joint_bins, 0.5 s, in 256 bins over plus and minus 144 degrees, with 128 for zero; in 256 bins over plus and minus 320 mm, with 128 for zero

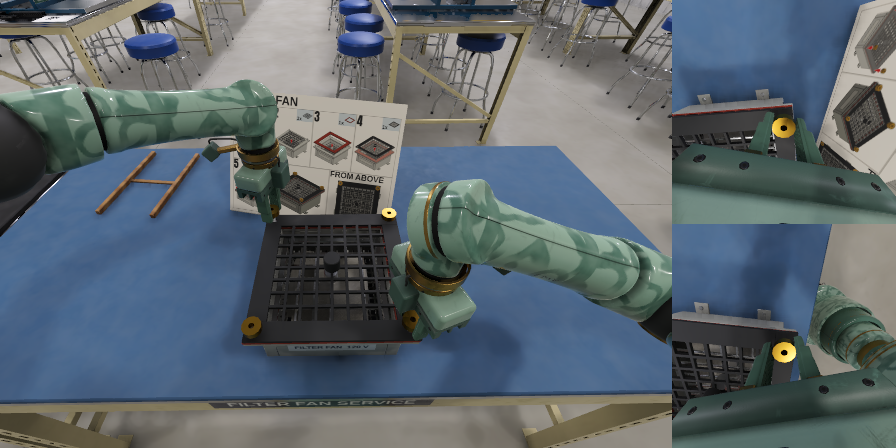R joints 65 32 -67 128 127 -143 -147, 349 -114 138, 0 -1 -100, -94 -35 0, 29. L joints 102 18 -110 67 129 -91 146, 583 131 138, -1 0 -100, 95 -30 -1, 29. Torso joints 334. Base. Head 0 46. Camera 149 0 551, 69 0 -72, 0 -100 0

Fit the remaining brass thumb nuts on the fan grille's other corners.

128 129 126 128 124 132 144 0 125 128 131 128 125 126 109 0 128 128 128 128 128 128
